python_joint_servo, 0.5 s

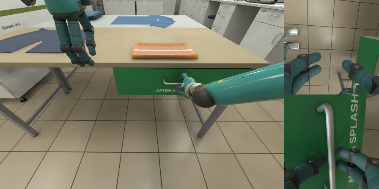R joints 63 32 -100 61 -16 -44 -54, 645 -195 92, 88 -1 -47, -47 -1 -88, 16, tips 0 -17 145, 12 17 146, -12 14 147. L joints 102 54 -98 102 -85 66 68, 469 137 318, 9 -1 -100, 100 1 9, 34, tips 0 26 145, 12 -26 146, -12 -25 146. Torso joints 485. Base. Head 0 43. Camera 191 0 438, 73 0 -68, 0 -100 0
right.servo_j([1.092, 0.555, -1.746, 1.069, -0.278, -0.764, -0.940])
right.gripper.move(0.016)
right.move_thumb(0.000, -0.017, 0.145)
right.move_index(0.012, 0.017, 0.146)
right.move_middle(-0.012, 0.014, 0.147)
left.servo_j([1.779, 0.936, -1.713, 1.785, -1.488, 1.154, 1.189])
left.gripper.move(0.034)
left.move_thumb(0.000, 0.026, 0.145)
left.move_index(0.012, -0.026, 0.146)
left.move_middle(-0.012, -0.025, 0.146)
torso.move(0.485)
base.move(0.000, 0.000, 0.000)
head.move(-0.001, 0.749)

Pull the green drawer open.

right.gripper.move(0.001)
right.move_thumb(0.000, -0.010, 0.145)
right.move_index(0.012, 0.009, 0.146)
right.move_middle(-0.012, 0.005, 0.147)
left.gripper.move(0.035)
left.move_thumb(0.000, 0.027, 0.145)
